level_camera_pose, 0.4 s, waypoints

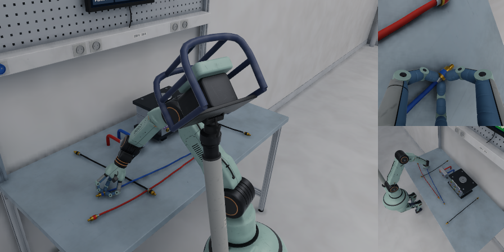R -338 1000 1090, -47 82 -33, -83 -28 48, 14, tips 0 -14 132, 15 9 131, -11 7 132. Base. Camera 1009, 2 51 86, 100 -4 0
R415750522453582467417472548014t500500500i500500500m500500500 B500500500

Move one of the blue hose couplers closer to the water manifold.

R415742522453582467417472548000t500503499i496498499m503497498
